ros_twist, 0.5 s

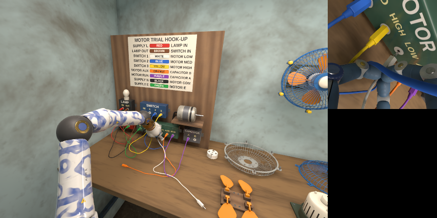R 694 78 79, 67 -5 -74, 32 -88 35, 1, tips 0 -9 133, 5 4 130, -9 7 133. Base. Camera -62 -250 547, 88 35 -33, 37 -93 2

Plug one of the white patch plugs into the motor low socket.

twist: {linear: {x: 0.019, y: 0.000, z: 0.000}, angular: {x: 0.00, y: 0.00, z: 0.00}}
gripper: {position: 0.000}
thumb: {thumb_x: 0.000, thumb_y: 0.000, thumb_z: 0.000}
index: {index_x: 0.000, index_y: 0.000, index_z: 0.000}
middle: {middle_x: 0.000, middle_y: 0.000, middle_z: 0.000}
cmd_vel: {linear: {x: 0.000, y: 0.000}, angular: {z: 0.000}}
